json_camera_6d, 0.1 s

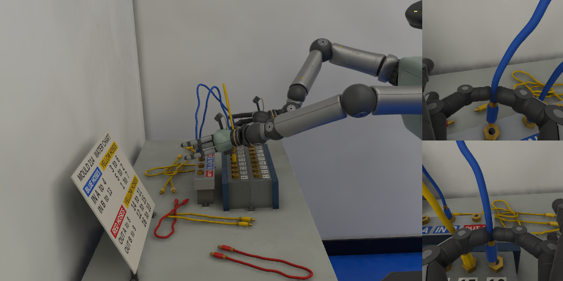R 83 -49 1961, -97 25 6, -2 -30 95, 0, tips 0 -11 129, 23 78 145, 0 7 131, -23 78 145. L -56 14 1785, -90 15 41, 35 -30 89, 1, tips 0 11 129, 23 -77 145, 0 -8 131, -23 -77 145. Base. Camera 726, -5 -95 -30
{"right": {"position": [0.083, -0.049, 1.961], "rotation": [-0.256, -0.921, -0.293, -0.022, -0.297, 0.955], "gripper": 0.000, "thumb": [0.000, -0.011, 0.129], "index": [0.023, 0.078, 0.145], "middle": [0.000, 0.007, 0.131], "ring": [-0.023, 0.078, 0.145]}, "left": {"position": [-0.056, 0.014, 1.785], "rotation": [-0.252, -0.943, -0.217, 0.350, -0.298, 0.888], "gripper": 0.001, "thumb": [0.000, 0.011, 0.129], "index": [0.023, -0.077, 0.145], "middle": [0.000, -0.008, 0.131], "ring": [-0.023, -0.077, 0.145]}, "base": [0.000, 0.000, 0.000]}

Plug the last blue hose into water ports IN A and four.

{"right": {"position": [0.083, -0.050, 1.961], "rotation": [-0.255, -0.922, -0.292, -0.022, -0.297, 0.955], "gripper": 0.000, "thumb": [0.000, -0.002, 0.124], "index": [0.023, 0.077, 0.146], "middle": [0.000, -0.008, 0.122], "ring": [-0.023, 0.077, 0.145]}, "left": {"position": [-0.050, 0.020, 1.786], "rotation": [-0.251, -0.943, -0.218, 0.351, -0.299, 0.888], "gripper": 0.000, "thumb": [0.000, 0.002, 0.124], "index": [0.023, -0.078, 0.145], "middle": [0.000, 0.007, 0.122], "ring": [-0.023, -0.077, 0.146]}, "base": [0.000, 0.000, 0.000]}
